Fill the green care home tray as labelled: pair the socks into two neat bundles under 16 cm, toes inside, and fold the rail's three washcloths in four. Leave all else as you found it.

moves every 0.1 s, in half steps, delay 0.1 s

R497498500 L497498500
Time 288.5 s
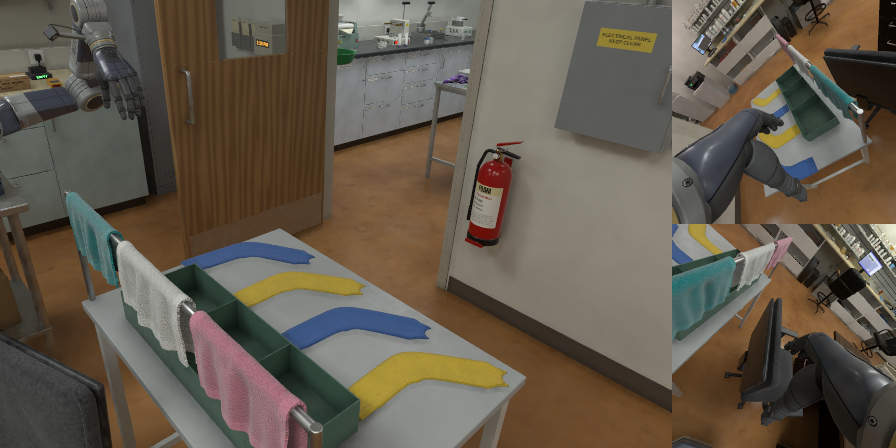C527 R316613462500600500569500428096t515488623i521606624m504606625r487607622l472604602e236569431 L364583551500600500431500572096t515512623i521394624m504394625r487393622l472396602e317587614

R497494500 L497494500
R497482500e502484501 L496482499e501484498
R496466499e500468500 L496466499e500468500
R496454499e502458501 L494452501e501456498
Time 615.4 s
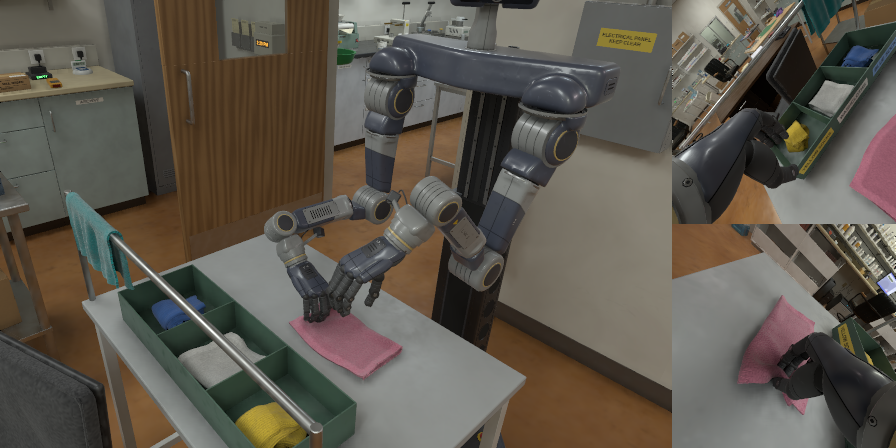C527 R491694501506600493568491427007t516537625i521560625m504557625r487553621l473554609e526648568 L510637439491600497594509532043t515482624i521424625m504424625r488424622l473422609e578643484

hold
hold
R504500501
R506494499
R507486498
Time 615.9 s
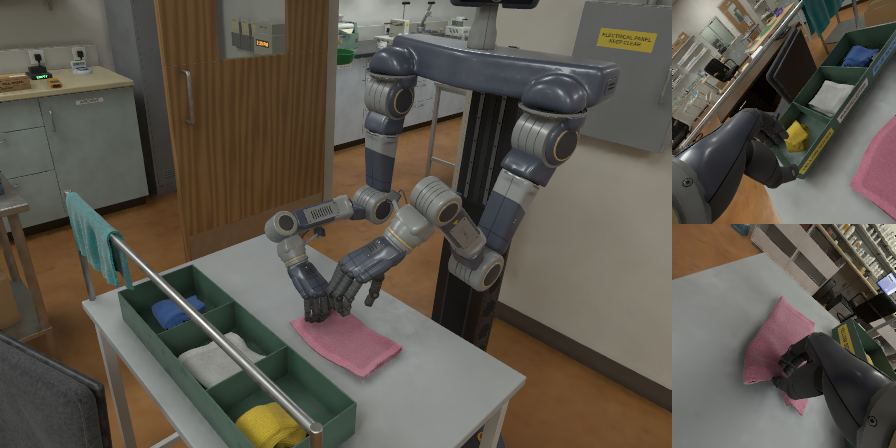C527 R492693501506600493568491427005t516538625i521559625m503557625r487553621l473555609e527648568 L510637439491600497594509532043t515482624i521424625m504424625r488424622l473422609e578643484

R508478496
R508472496m501493497
R506472495
R506472495
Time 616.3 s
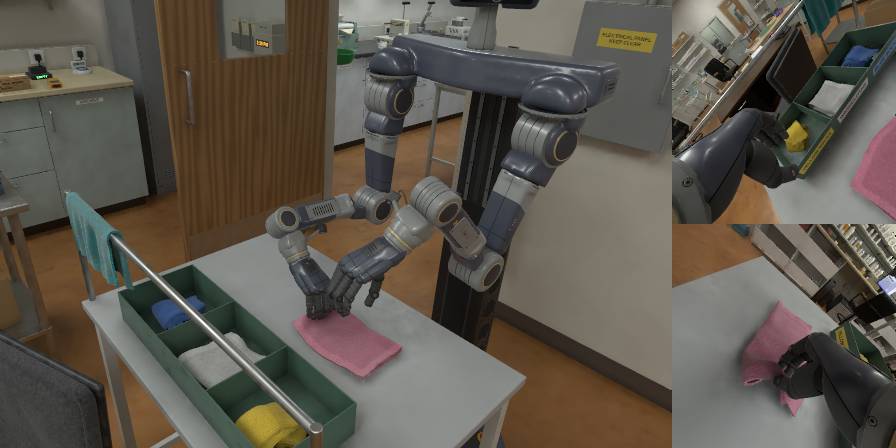C527 R493689500506600494568491427005t516539625i522560625m503557625r487553621l473555609e527648568 L510637438491600497594509532043t515482624i521424625m504424625r488424622l473422609e578643484

R506474495
R506480495
R505486496
hold
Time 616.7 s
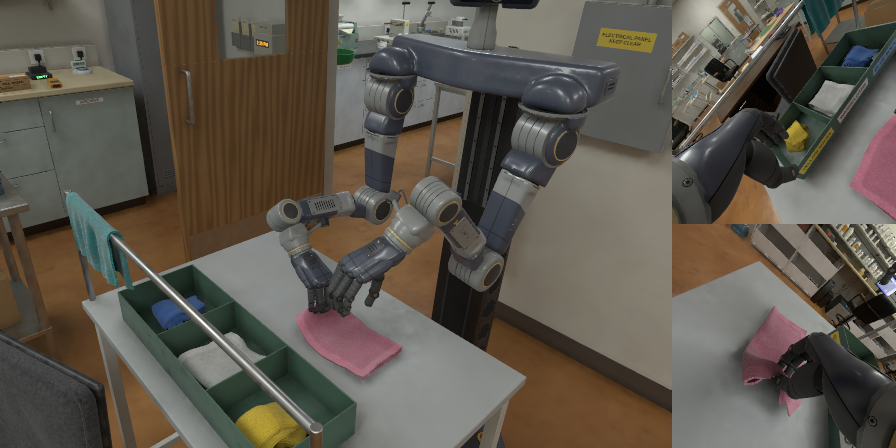C527 R494684498506600494568491427005t516539625i522560625m504557625r487553621l473555609e526648568 L510637438491600497594509532043t515482624i521424625m504424625r488424622l473422609e578643484

hold
hold
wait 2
R503496500500502500500
R504490498500504500500
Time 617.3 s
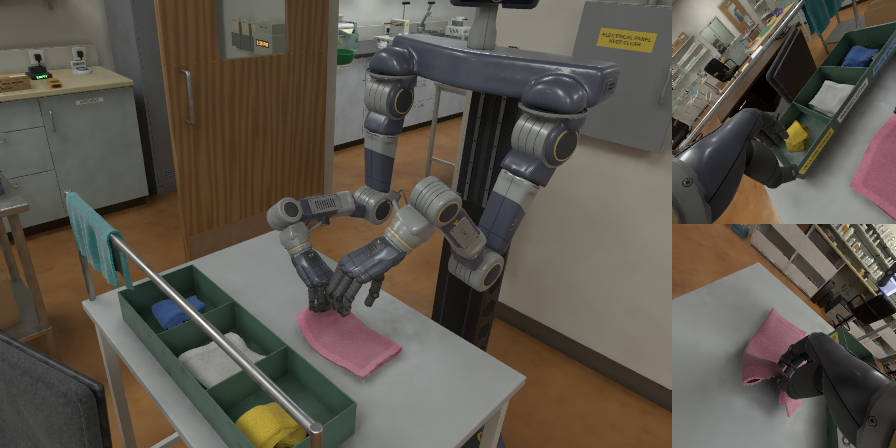C527 R494683498506600494568491427005t516539625i522560625m504557625r487553621l473555609e526648568 L510637439491600497594509532043t515482624i521424625m504424625r488424622l473422609e578643484

R506482495500506500500
R510474490498510499500
R511464486498516499500
R513454482498522499500
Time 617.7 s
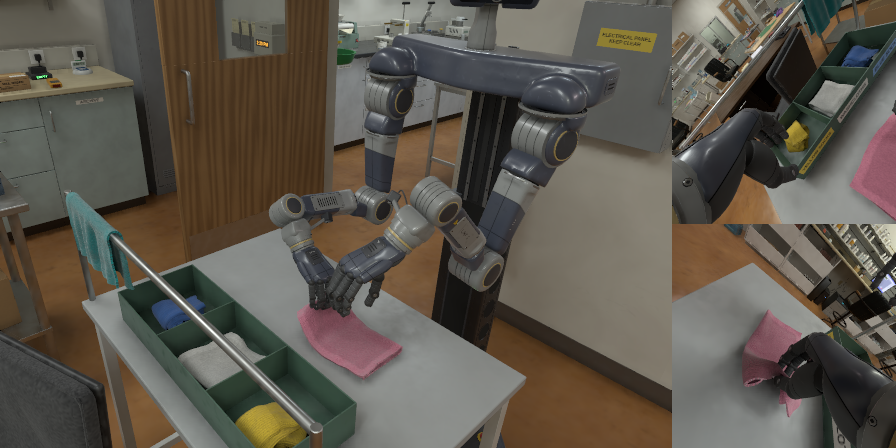C527 R495680496506600493564491424005t516539625i522560625m504557625r487553621l473555609e526648568 L510637439491600497594509532043t515482624i521424625m504424625r488424622l473422609e578643484

R514448481496526499500r500499500
R512446481496528499500
R505446484498528499500
R501448488498530499500
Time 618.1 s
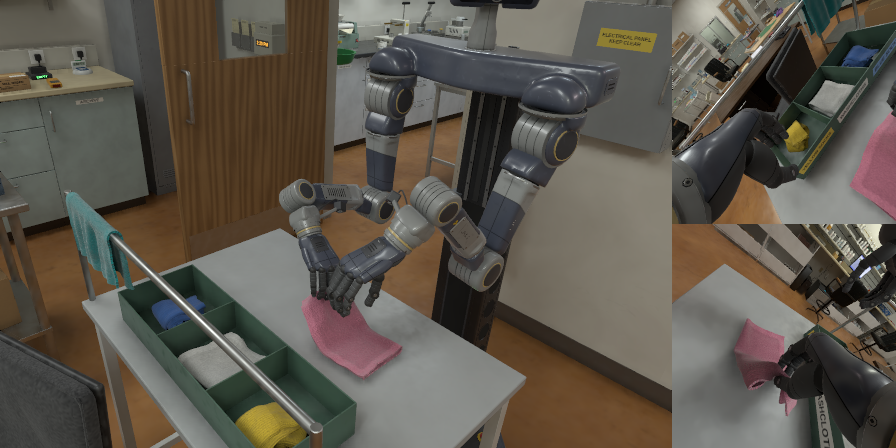C527 R498669492505599490548488413005t515539624i522560625m504557625r487553621l473555609e528649569 L510637439491600497594509532043t515482624i521424625m504424625r488424622l473422609e578643484

R497452490498532499500
R496456492500530500500
R494456491500530500500
R494458491500532500500
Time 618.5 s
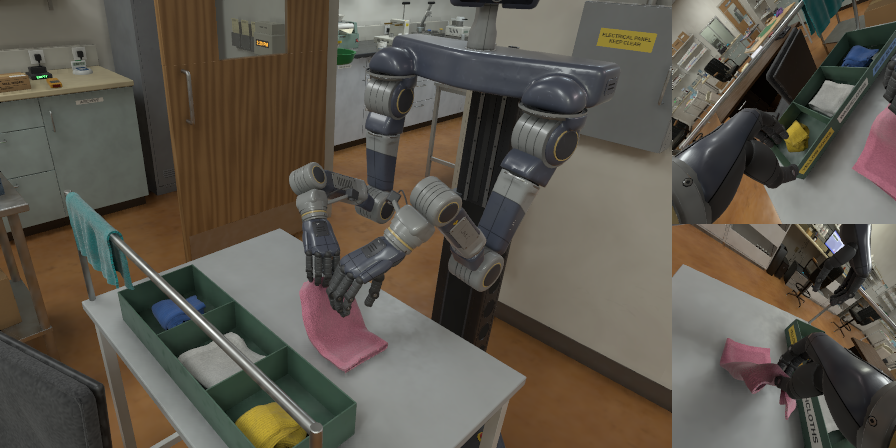C527 R497659490504599488527488405005t514539624i522559625m504557626r487553621l473555609e529649569 L510637439491600497594509532043t515482624i521424625m504424625r488424622l473422609e578643484

R493460490500532500500
R493462490500530500500
R493462490499530502500
R492462491499530502500
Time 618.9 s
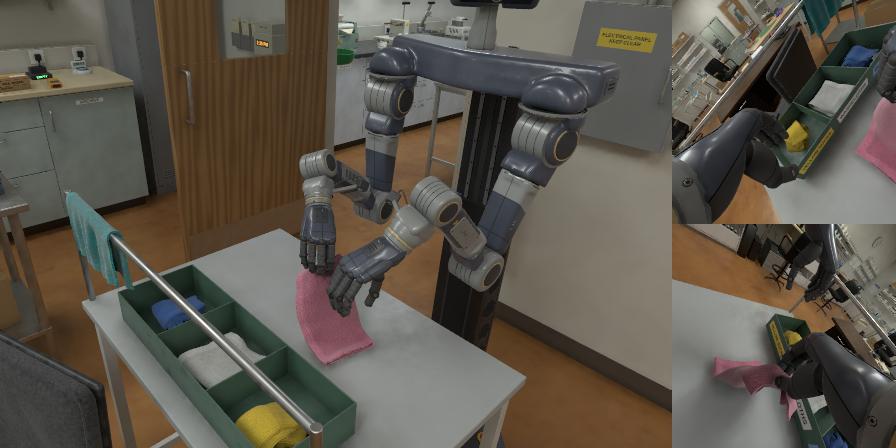C527 R495650487501599488504488401005t514539624i522559625m504557626r487553622l473555609e527648568 L510637439491600497594509532043t515482624i521424625m504424625r488424622l473422609e578643484

R490460490502530501500
R487460490503532500500
R486460492504532498500
R483460492504530498500
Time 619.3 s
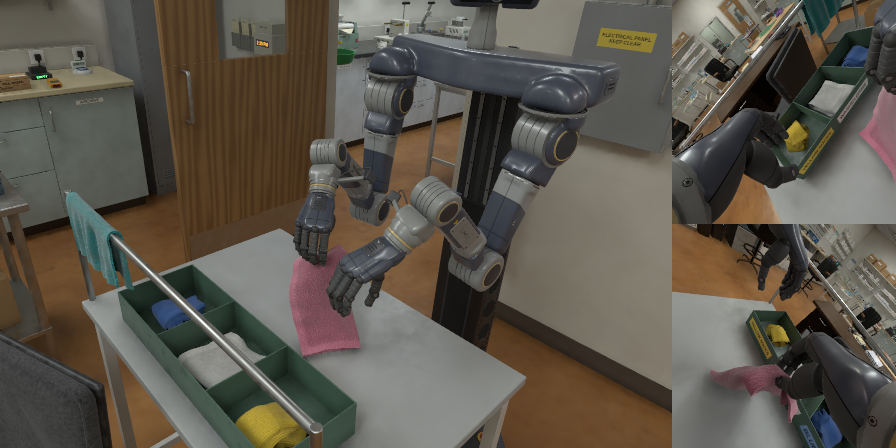C527 R492642485498599489481488402004t513539624i522559625m504558626r487553622l473555609e524648563 L510637439491600497594509532043t515482624i521424625m504424625r488424622l473422609e578643484

R480462493503530500500
R478464496503530500500
R475468496503530500500
R472474494503530500500
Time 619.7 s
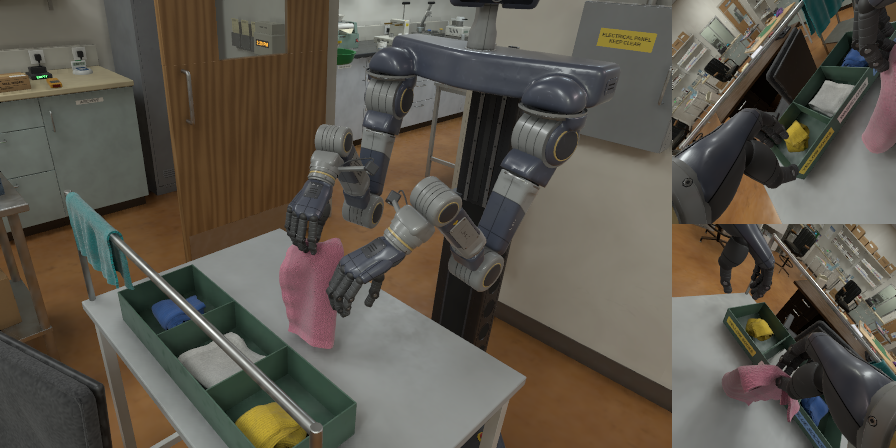C527 R488633483497600492459491409004t512539624i522559625m504558626r487553622l473555609e518645554 L510637438491600497594509532043t515482624i521424625m504424625r488424622l473422609e578643484

R469482494504530498500
R465486496505528496500
R463492500505526496500
R462494501504522498500
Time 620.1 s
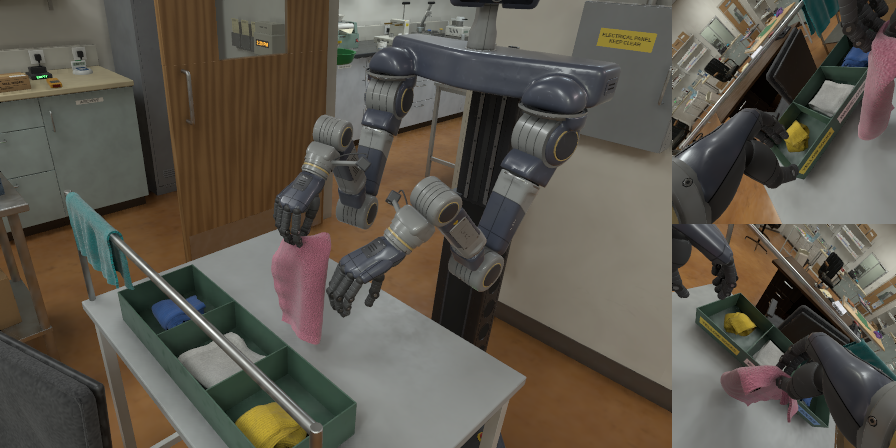C527 R481629482497600496440495420004t512539624i522558625m504558626r487553622l473555609e514642547 L510637438491600497594509532043t515482624i521424625m504424625r488424622l473422609e578643484

R466496502503518500500
R475496504501514498500
R483498502501508498500
R492498501500504500500
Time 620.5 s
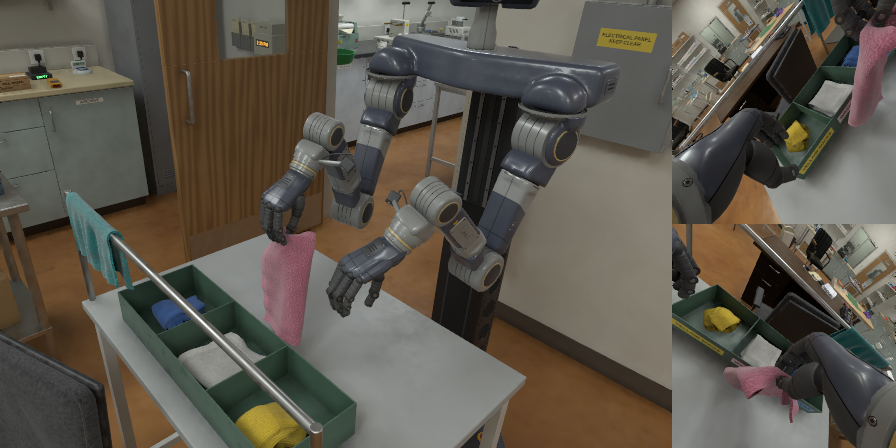C527 R473629482498600498429498429004t512539624i522558625m504558626r487553622l473555609e511640543 L510637438491600497594509532043t515482624i521424625m504424625r488424622l473422609e578643484

hold
hold
hold
hold
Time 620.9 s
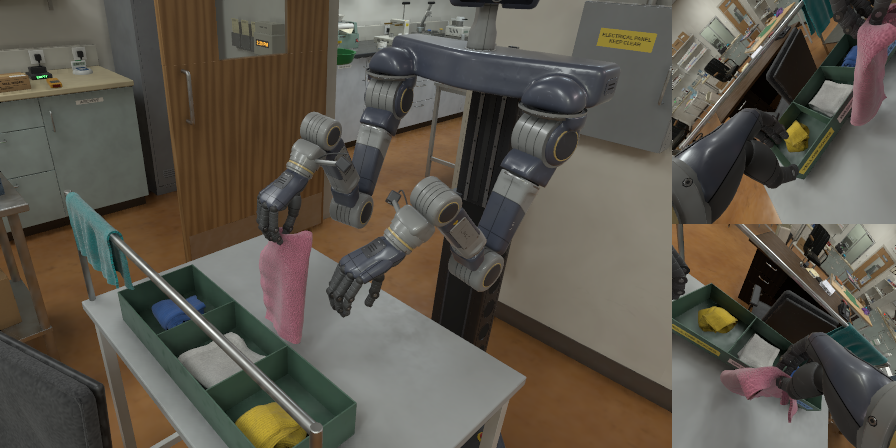C527 R472628482499600498428498431004t512539624i522558625m504558626r487553622l473555609e511639543 L510637438491600497594509532043t515482624i521424625m504424625r488424622l473422609e578643484

hold
hold
hold
hold
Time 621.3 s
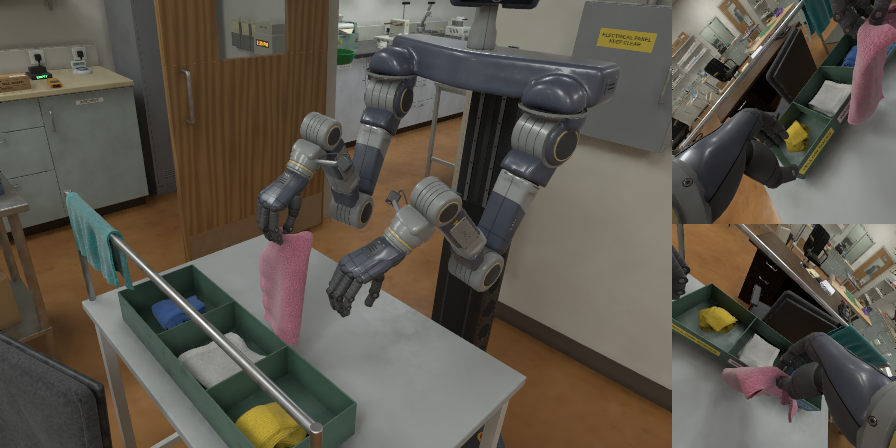C527 R472628482498600498428498431004t512539624i522558625m504558626r487553622l473555609e511639543 L510637438491600497594509532043t515482624i521424625m504424625r488424622l473422609e578643484

hold
hold
hold
hold
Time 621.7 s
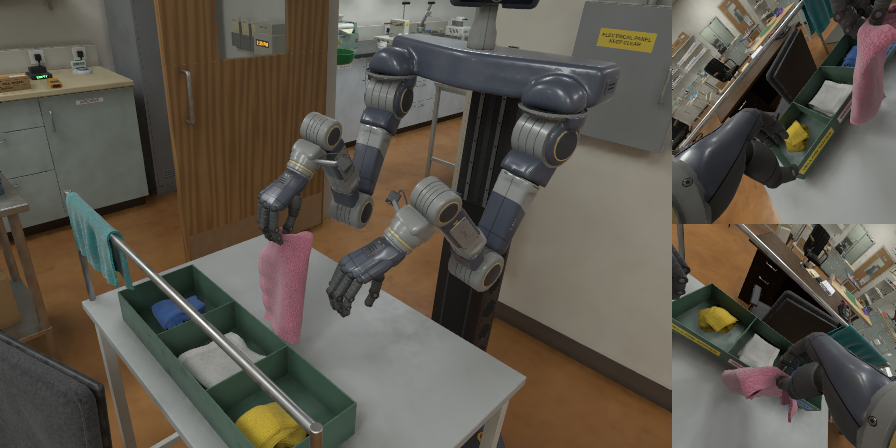C527 R472628482498600498428498431004t512539624i522558625m504558626r487553622l473555609e511639543 L510637438491600497594509532043t515482624i521424625m504424625r488424622l473422609e578643484

hold
hold
hold
hold
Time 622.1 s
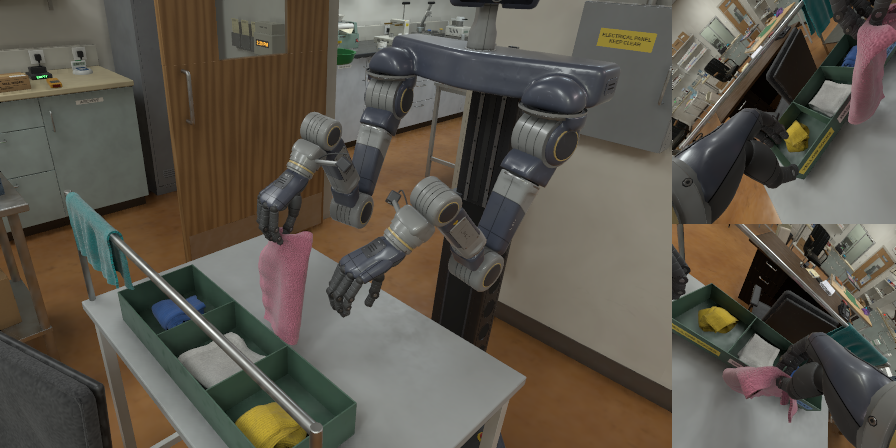C527 R472628482498600498428498431004t512539624i522558625m504558626r487553622l473555609e511639543 L510637438491600497594509532043t515482624i521424625m504424625r488424622l473422609e578643484

hold
hold
hold
hold
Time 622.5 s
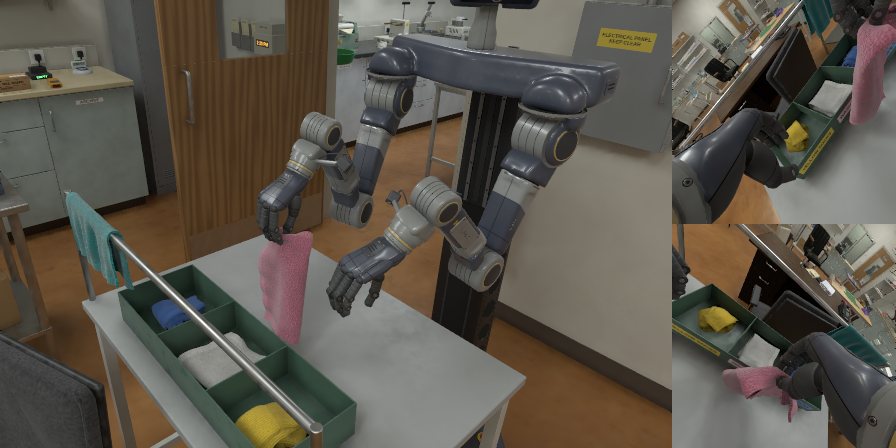C527 R472628482498600498428498431004t512539624i522558625m504558626r487553622l473555609e511639543 L510637438491600497594509532043t515482624i521424625m504424625r488424622l473422609e578643484

hold
hold
R499498502
R496500499
R492500494
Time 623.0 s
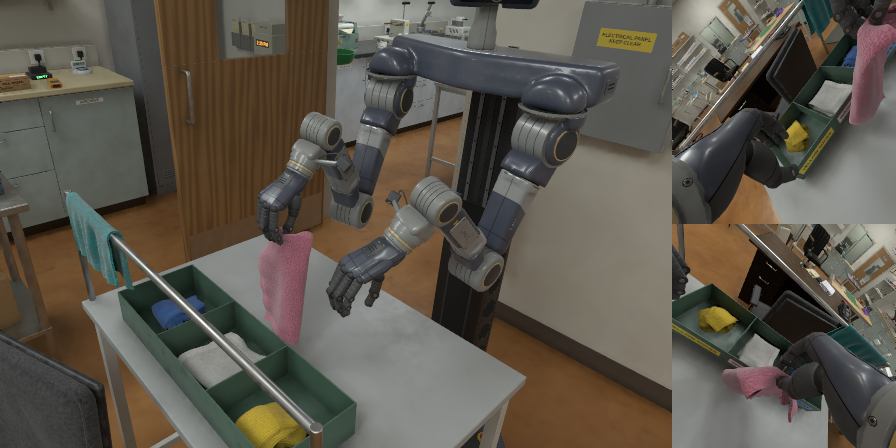C527 R472628482498600498428498431004t512539624i522558625m504558626r487553622l473555609e511639543 L510637438491600497594509532043t515482624i521424625m504424625r488424622l473422609e578643484

R489500492
R484500488
R480502483499500502500
R476504479
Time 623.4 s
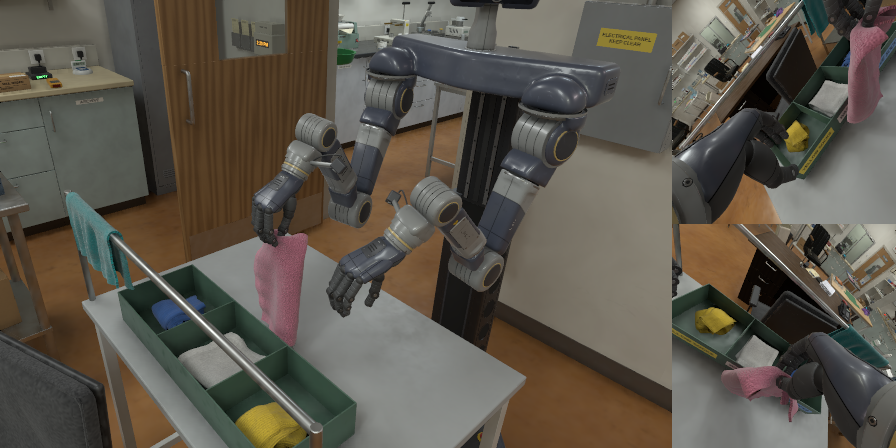C527 R469629480499600498428498431004t512539624i522558625m504558626r487553622l473555609e510638542 L510637438491600497594509532043t515482624i521424625m504424625r488424622l473422609e578643484

R474506478499502502500
R472508477498502503500
R471508476
R472508477496500502500
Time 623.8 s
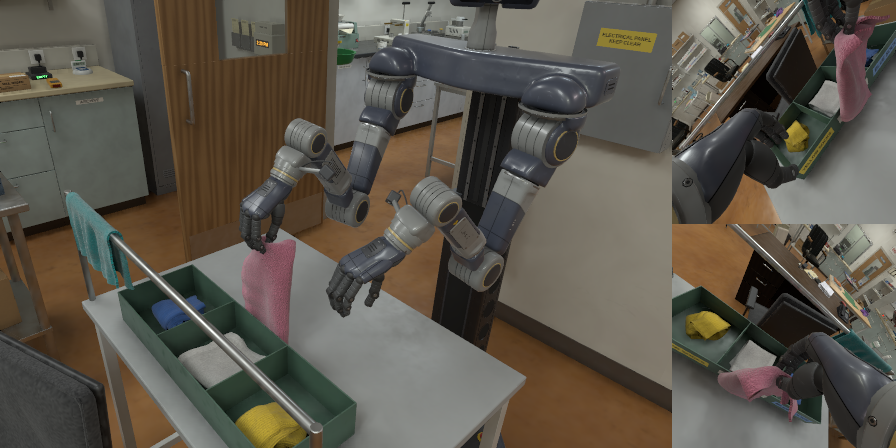C527 R463630474497600498428496431004t512539624i522558625m504558626r487553622l473555609e508637540 L510637438491600497594509532043t515482624i521424625m504424625r488424622l473422609e578643484

R472510477496500502500
R474514478496500505500
R475516476496500505500
R475518476496500505500
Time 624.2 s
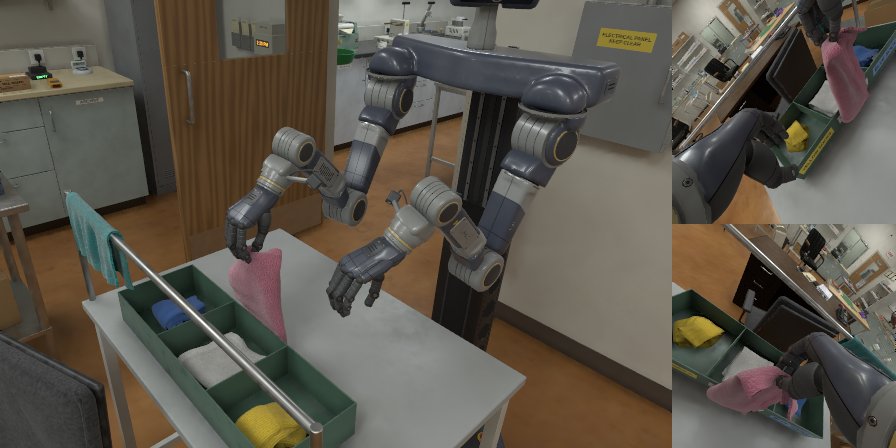C527 R456634468495600495428493431004t512539624i522558625m504558626r487553622l473555609e506635539 L510637438491600497594509532043t515482624i521424625m504424625r488424622l473422609e578643484

R475520476494500505500
R477522478494500505500
R478522479496500505500
R477522478496502505500
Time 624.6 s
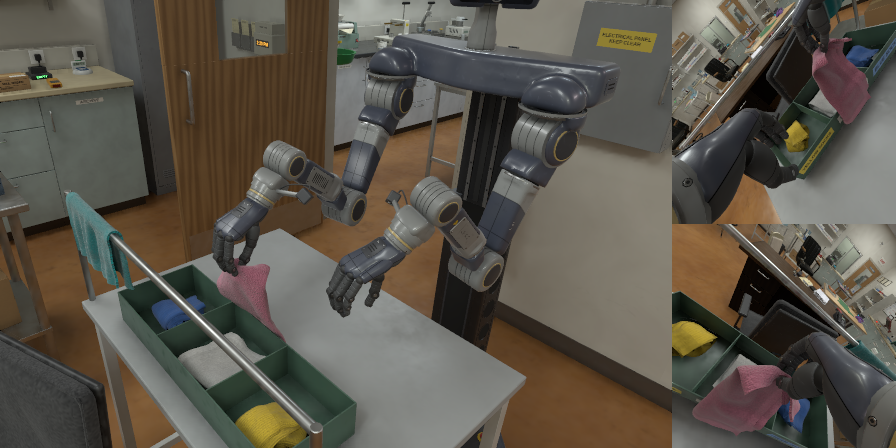C527 R451638463492599492429489431004t512539624i522558625m504558626r487553622l473555609e506635539 L510637438491600497594509532043t515482624i521424625m504424625r488424622l473422609e578643484

R477522478494502505500
R478524479494500505500
R479526482496500505500
R479526482496500505500
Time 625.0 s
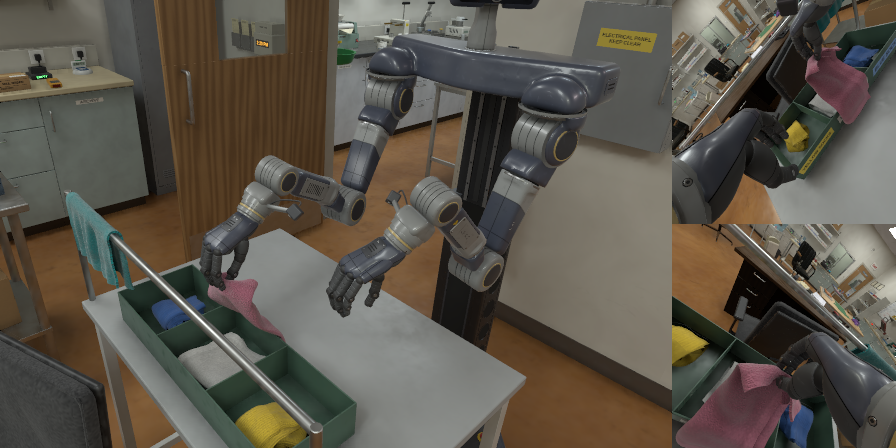C527 R445643458489599489429484432004t512539624i522558625m504558626r487553622l473555609e506635539 L510637438491600497594509532043t515482624i521424625m504424625r488424622l473422609e578643484

R480526480494500505500
R482526481494500505500
R480526483495500506500
R479524482495500506500
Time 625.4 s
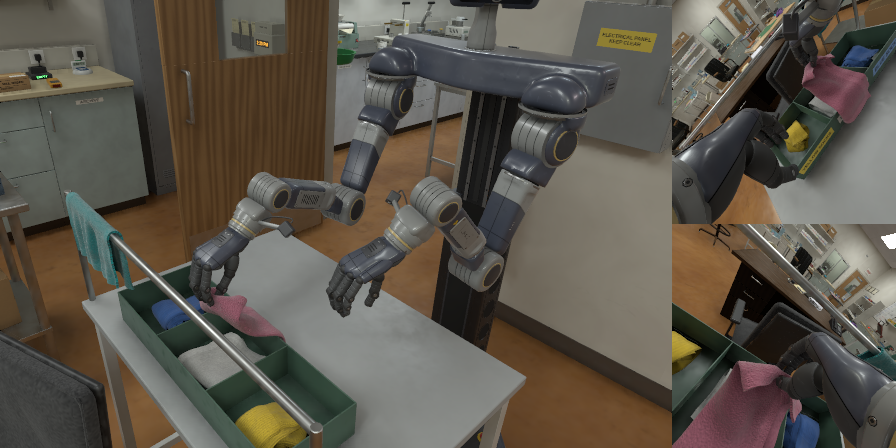C527 R440650452485598486429479432004t512539624i522559625m504558626r487553622l473555609e505635539 L510637438491600497594509532043t515482624i521424625m504424625r488424622l473422609e578643484

R479524482494500505500i498490496
R480520483
R484516485496500505500l500499500
R488510489
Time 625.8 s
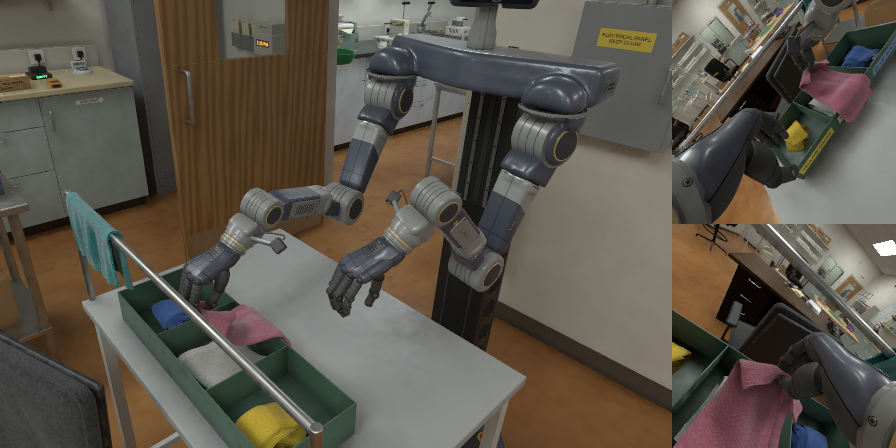C527 R436655448483597483430476433004t511540624i521559625m504558626r487553622l473555609e504634538 L510637438491600497594509532043t515482624i521424625m504424625r488424622l473422609e578643484

R493508492498500503500
R496504495
R498504499
R500500500
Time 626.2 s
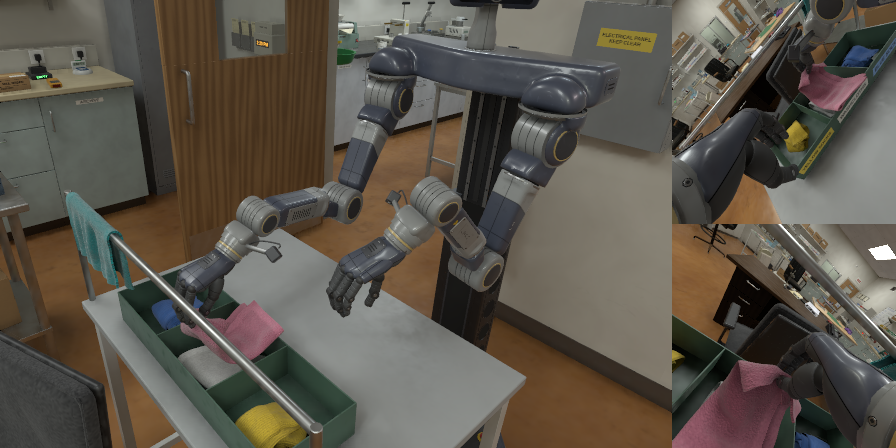C527 R433657446480596481431473433004t511540624i521559625m504559626r487553622l473554609e503633537 L510637438491600497594509532043t515482624i521424625m504424625r488424622l473422609e578643484

hold
hold
hold
hold
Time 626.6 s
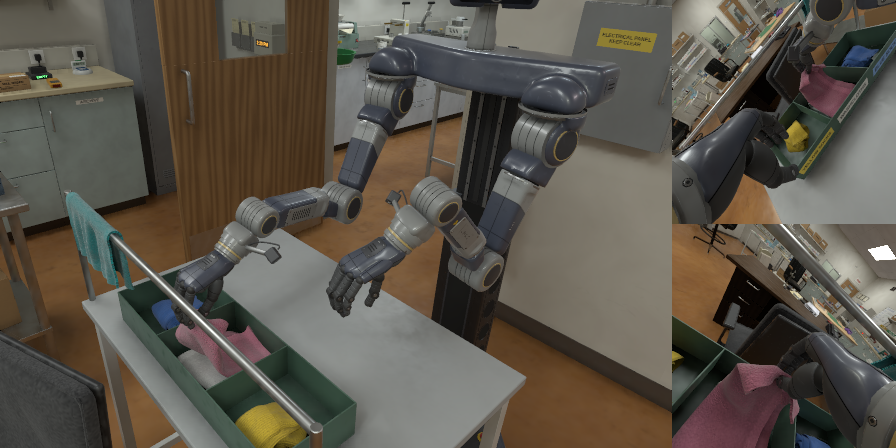C527 R433657446480596481431473433004t511540624i521559625m504559626r487553622l473554609e503633537 L510637438491600497594509532043t515482624i521424625m504424625r488424622l473422609e578643484

hold
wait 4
R498498499499502502500
R495498496
R493496492496500502500
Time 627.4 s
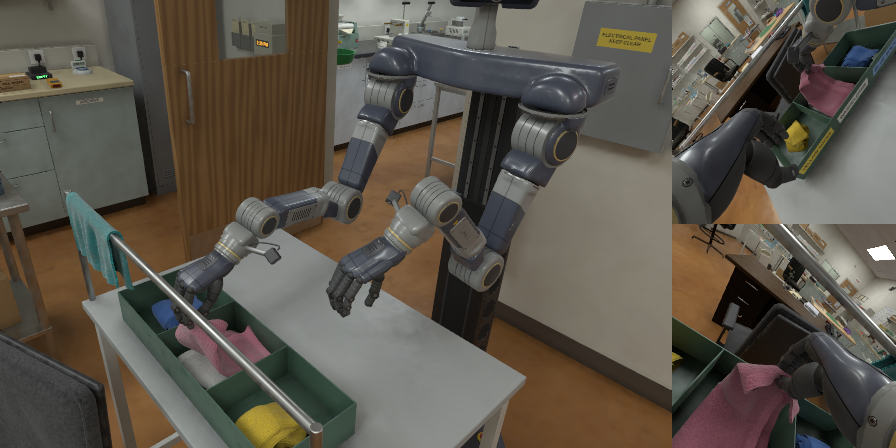C527 R433657445480596481430472434004t511540624i521559625m504559626r487553622l473554609e503633537 L510637439491600497594509532043t515482624i521424625m504424625r488424622l473422609e578643484

R490496490
R487496490498500503500
R487496490498500503500
R488496489498500503500
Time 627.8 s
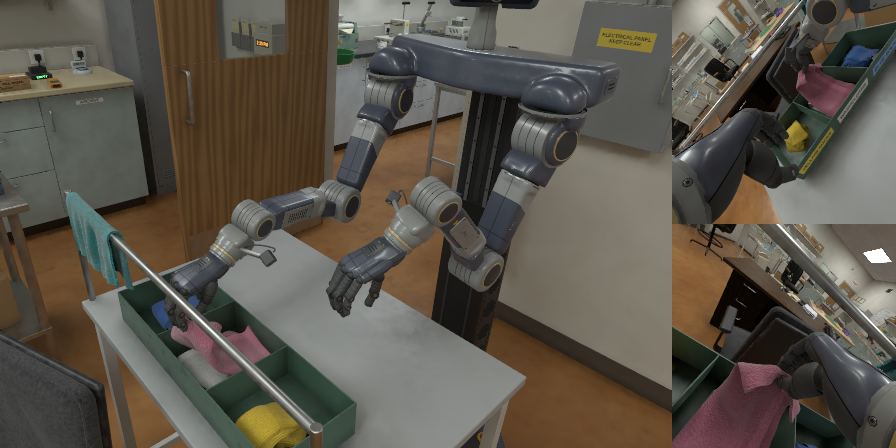C527 R430657443478595479431470434004t511540624i521559625m504559626r487553622l473554609e502631536 L510637438491600497594509532043t515482624i521424625m504424625r488424622l473422609e578643484

R490496490498500503500
R493496492498500503500
R495498496
R497496498
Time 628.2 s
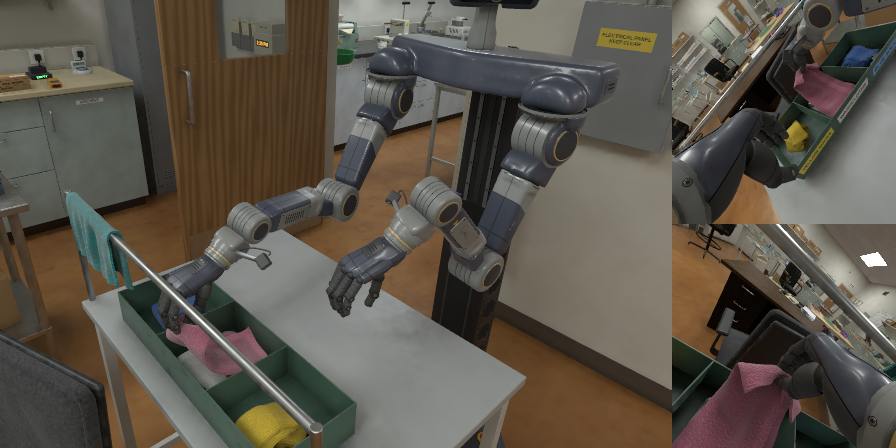C527 R428657441477595478432468434004t511540624i521559625m504559626r487553622l473554609e501630534 L510637438491600497594509532043t515482624i521424625m504424625r488424622l473422609e578643484

hold
hold
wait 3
R500498500499500502500
R497500498496500502500
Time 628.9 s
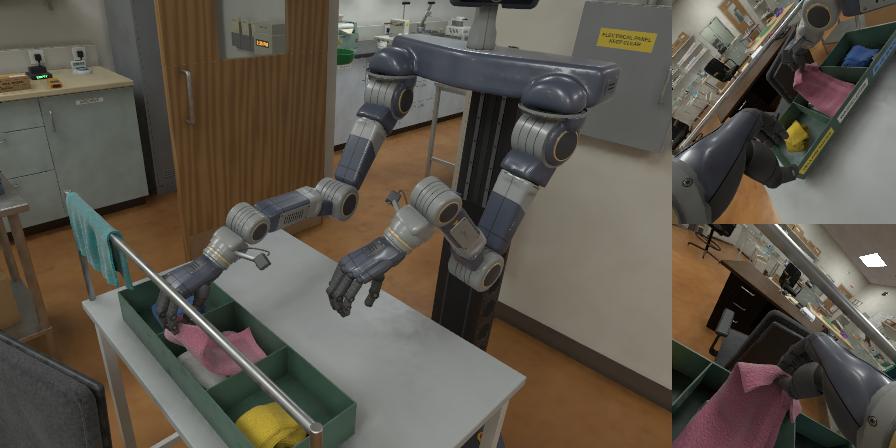C527 R427657440476595478432468434004t511540624i521559625m504559626r487553622l473554609e500629534 L510637438491600497594509532043t515482624i521424625m504424625r488424622l473422609e578643484

R495500494495500504500
R492498491496500505500
R490498490496500505500
R492498491495500504500
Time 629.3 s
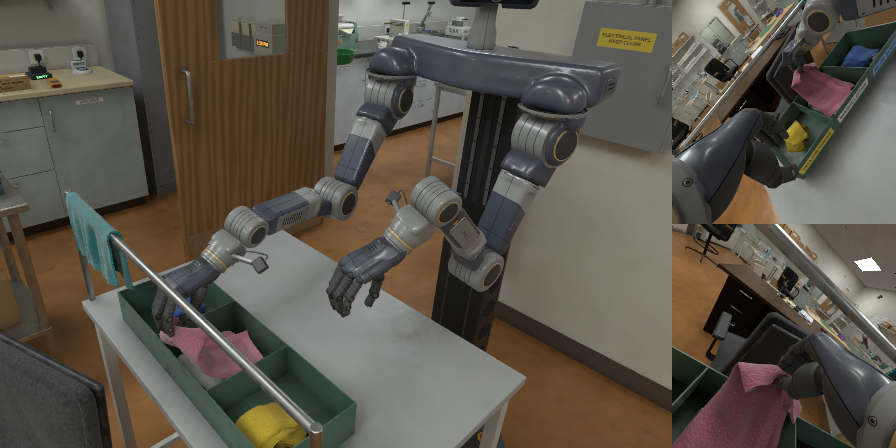C527 R425657438474593475433464435004t511540624i521559625m504559626r487553622l473554609e500628533 L510637438491600497594509532043t515482624i521424625m504424625r488424622l473422609e578643484

R492498494495500504500
R495498496
R498498499
hold
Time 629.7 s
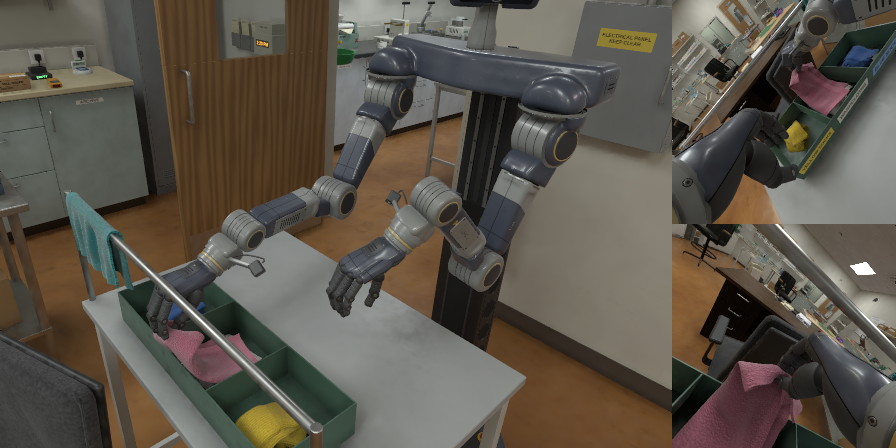C527 R423657437472592473434461436004t511540624i521559625m504559627r487554622l473554609e499627532 L510637438491600497594509532043t515482624i521424625m504424625r488424622l473422609e578643484

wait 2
R505498504
R506498505
R511500508503500500500
R514500511505500496500
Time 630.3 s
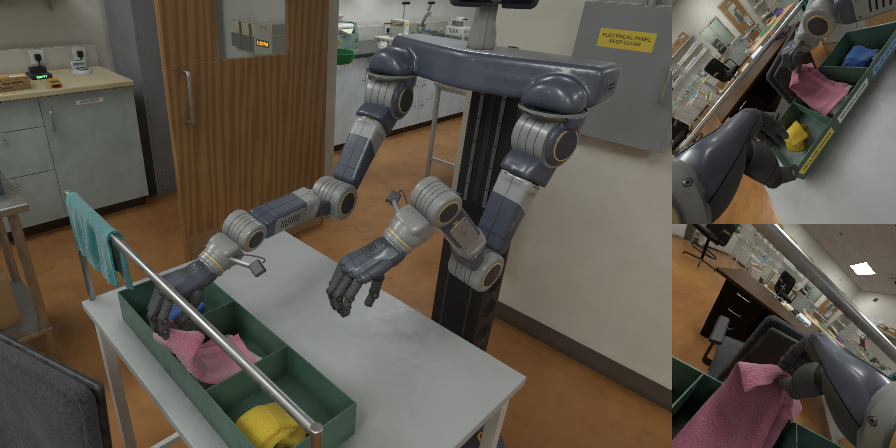C527 R424657437472592473434461436004t511540624i521559625m504559627r487554622l473554609e499628532 L510637438491600497594509532043t515482624i521424625m504424625r488424622l473422609e578643484

R519502514505500494500
R523504520505500494500
R524508521508500493500
R523508520509502492500
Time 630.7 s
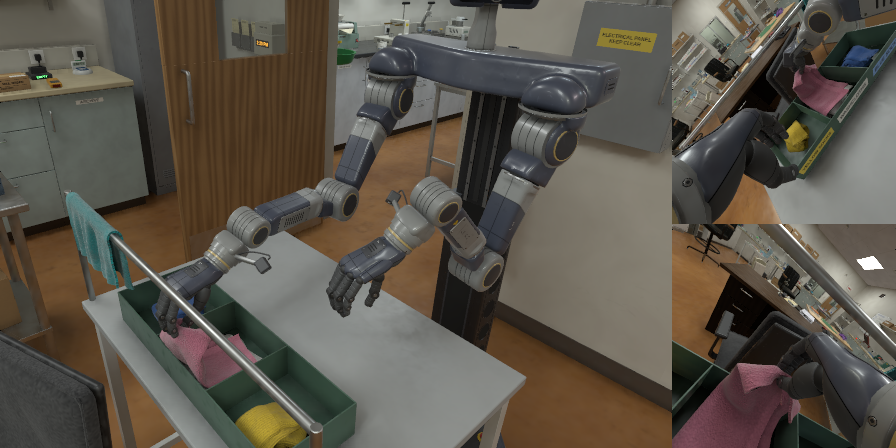C527 R428658440476594477432467434004t511540624i521559625m504559626r487553622l473554609e501630534 L510637438491600497594509532043t515482624i521424625m504424625r488424622l473422609e578643484

R523514520509502492500
R522518521509500492500
R520520520507500490500
R518522519507500490500
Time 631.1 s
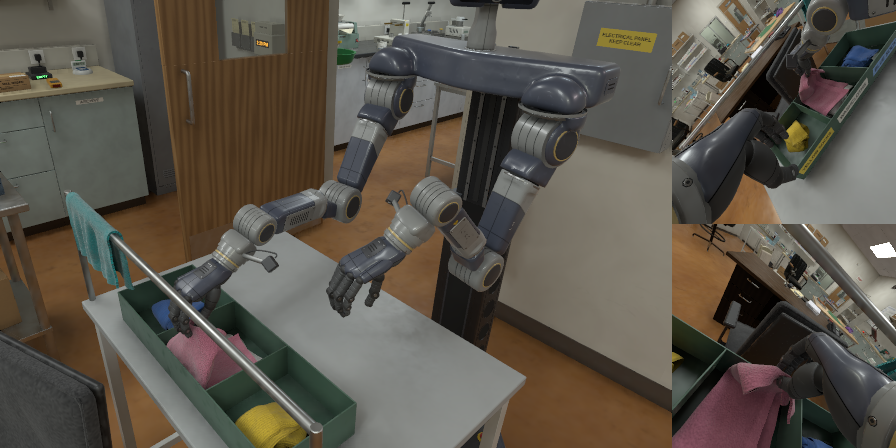C527 R433662444482597483430476433004t511540624i521559625m504559626r487553622l473554609e503632536 L510637438491600497594509532043t515482624i521424625m504424625r488424622l473422609e578643484

R518524519509500492500
R518522519509500492500
R520524517509500492500
R518524516509500492500
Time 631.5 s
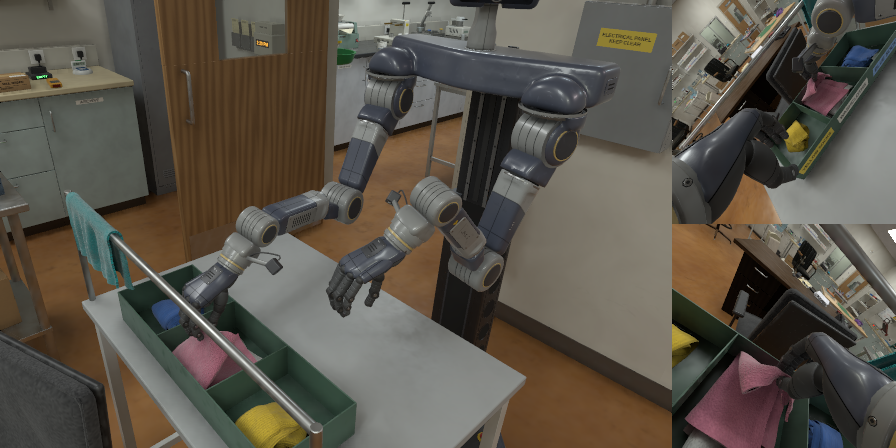C527 R437666448488599489429484432004t511539624i521558625m504558626r487553622l473554609e504633537 L510637438491600497594509532043t515482624i521424625m504424625r488424622l473422609e578643484

R518524516509500492500
R515524516507500490500
R514522515507500490500
R513520512509500492500
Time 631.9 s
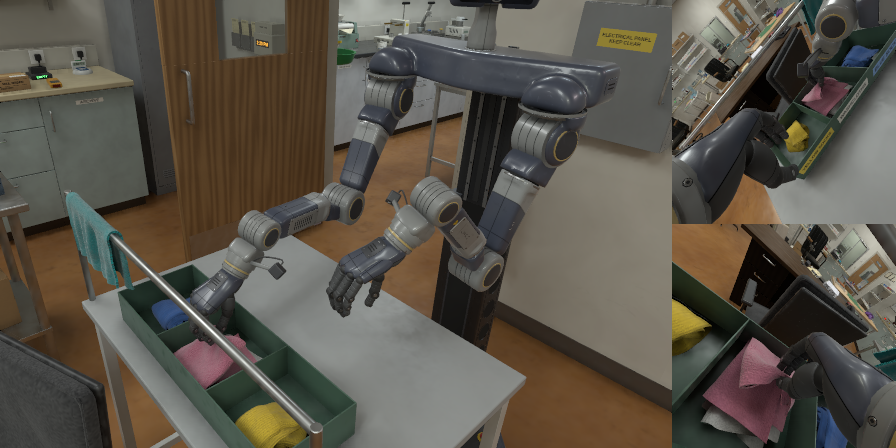C527 R440672452495600495428493431004t511539624i521558625m504558626r487553622l473554609e505634538 L510637438491600497594509532043t515482624i521424625m504424625r488424622l473422609e578643484

R515520514510500490500
R513518512510500490500
R512516511509500492500
R510516510508500493500
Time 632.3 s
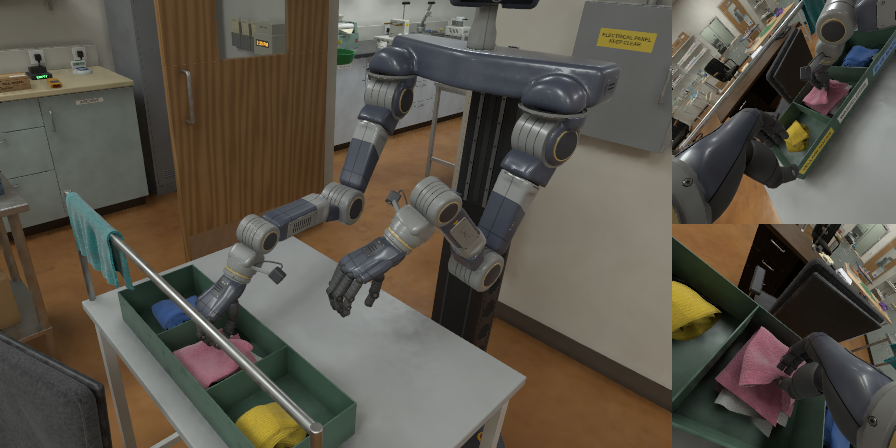C527 R443677454502600502428503431004t512539624i520558624m504558626r487553622l473554609e504633537 L510637438491600497594509532043t515482624i521424625m504424625r488424622l473422609e578643484

R510514510506500492500
R508508506504500495500
R505504504502500497500
R503502502
